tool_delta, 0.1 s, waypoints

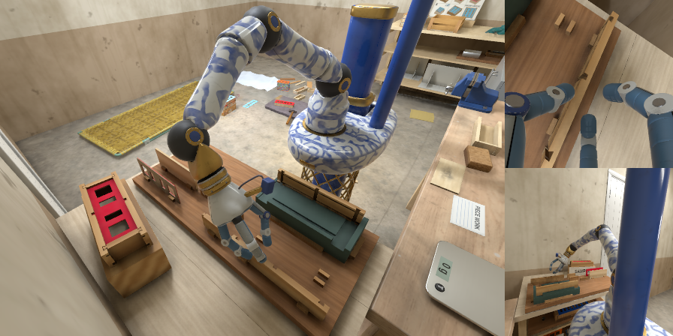R 6 433 256, 49 77 -41, -65 1 -76, 34, tips 0 -25 146, 21 13 146, -22 12 146. Base. Camera 544, -1 65 76, 100 1 0

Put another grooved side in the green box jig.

R499500506500500500499t500500500i500500500m500500500 B500500500
